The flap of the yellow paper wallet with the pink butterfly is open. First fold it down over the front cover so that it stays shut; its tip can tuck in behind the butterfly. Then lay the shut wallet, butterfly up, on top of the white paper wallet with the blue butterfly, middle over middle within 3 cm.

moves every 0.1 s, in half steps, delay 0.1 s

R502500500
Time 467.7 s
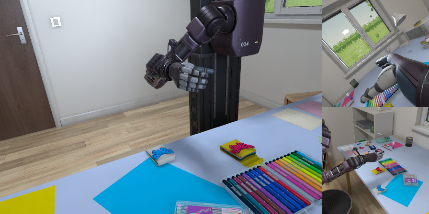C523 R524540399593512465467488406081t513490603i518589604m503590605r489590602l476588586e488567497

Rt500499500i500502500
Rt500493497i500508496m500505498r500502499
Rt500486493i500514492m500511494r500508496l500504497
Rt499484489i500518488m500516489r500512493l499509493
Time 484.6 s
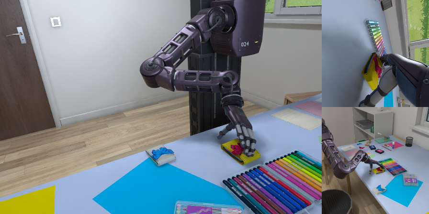C523 R542594395459587472548494413081t513478597i517601597m503601599r489601596l477597579e487550454

R505504495i502499501
R503500495i502498501
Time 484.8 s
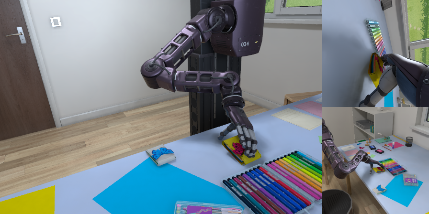C523 R543595394459587472548494413081t513478597i516602596m503601599r489601596l477597579e488551454

R503492497
R502482500
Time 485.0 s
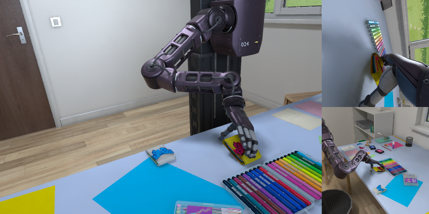C523 R543594394459587472548494412081t513478597i517600597m503601599r489601596l477597579e488551453

R502482500
R500488500
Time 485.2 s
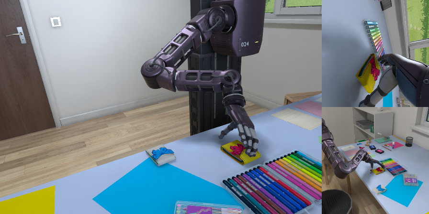C523 R543593394459587472548495413081t513478597i518600597m503601599r489601596l477597579e488551453

Ri499501500
hold
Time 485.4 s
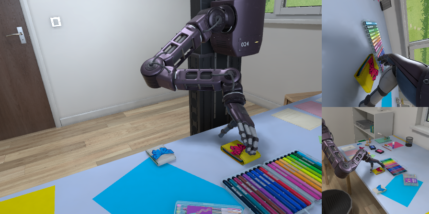C523 R543592394459587472548495413081t513478597i518600597m503601599r489601596l477597579e487550453

hold
R499500506
R498500510500502500500
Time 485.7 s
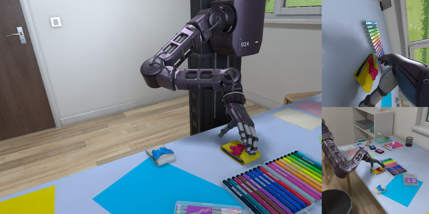C523 R543592394459587472548495413081t513478597i517601597m503601599r489601596l477597579e487550453

R498504510
R499508504
